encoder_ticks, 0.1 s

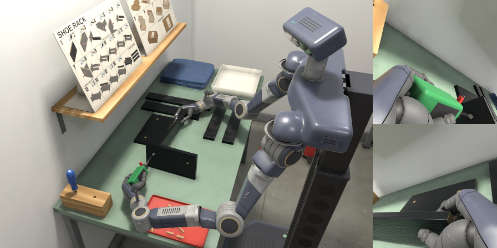R joints 26 41 29 28 58 -84 -42, 583 -277 37, 7 92 -38, 99 -2 12, 7, tips 29 38 122, 19 60 124, 8 59 126, -12 57 122, -24 56 109. L joints 43 37 -41 47 105 -66 -4, 595 194 100, -2 -99 -13, -98 -1 19, 33, tips 28 -24 123, 18 -74 125, 4 -69 125, -13 -67 121, -28 -69 109. Torso joints 609. Base. Camera 130 1003 1093, 24 -75 -62, -95 -31 0
2348,2512,2378,2367,2710,1094,1569,7,29,38,122,19,60,124,8,59,126,-12,57,122,-24,56,109,2540,2470,1583,2583,3244,1296,2007,33,28,-24,123,18,-74,125,4,-69,125,-13,-67,121,-28,-69,109,609,0,0,2048

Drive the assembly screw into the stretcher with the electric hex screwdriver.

2343,2506,2375,2353,2697,1107,1577,0,23,79,96,20,36,112,5,41,117,-11,49,119,-27,55,109,2533,2471,1587,2577,3253,1291,1994,18,23,-71,99,20,-44,115,5,-58,120,-13,-67,121,-28,-69,109,608,0,0,2048
